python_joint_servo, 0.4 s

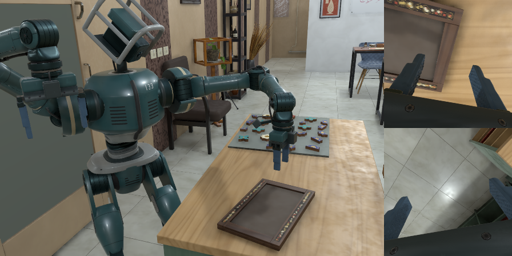R joints -25 134 47 93 -49 98 -147, 412 -290 1154, 0 0 -100, 0 100 0, 110. L joints 103 66 -105 97 -86 85 -125, 462 373 900, 1 0 -100, -42 91 0, 64. Torso joints 328. Base. Camera 1202 -369 1384, -83 46 -32, 50 87 -5
right.servo_j([-0.433, 2.346, 0.812, 1.623, -0.861, 1.719, -2.559])
right.gripper.move(0.110)
left.servo_j([1.790, 1.155, -1.840, 1.691, -1.498, 1.485, -2.182])
left.gripper.move(0.064)
torso.move(0.328)
base.move(0.000, 0.000, 0.000)

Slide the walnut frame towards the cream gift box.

right.servo_j([-0.432, 2.348, 0.813, 1.620, -0.860, 1.721, -2.560])
left.servo_j([1.711, 1.144, -1.889, 1.681, -1.541, 1.365, -2.178])
left.gripper.move(0.040)
torso.move(0.327)
